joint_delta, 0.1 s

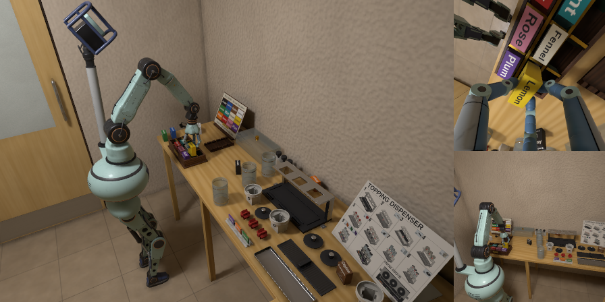R joints -3 29 115 -6 38 8, 415 7 115, -10 -7 -99, 99 0 -10, 29, tips 0 -29 147, 15 12 145, -15 12 145. Torso joints 318. Base. Camera -160 -1641 1130, 38 76 -53, 88 -47 -5

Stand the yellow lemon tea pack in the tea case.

R500531504491463510486t500510496i495494497m504494498 B500500500
